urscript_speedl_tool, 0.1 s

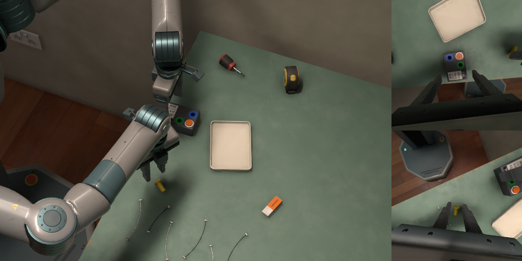R -116 1518 851, -4 100 5, 81 0 58, 36. L -72 1502 1050, 0 100 0, -33 0 -95, 96. Camera 1573, 0 84 54, 100 0 0

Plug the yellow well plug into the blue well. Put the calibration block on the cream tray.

speedl(in_tool([-0.005, 0.004, 0.061, 0.00, 0.00, 0.00]), a=5) # right
rq_move(184) # right
speedl(in_tool([-0.001, -0.004, 0.084, 0.00, 0.00, 0.00]), a=5) # left
rq_move(63) # left
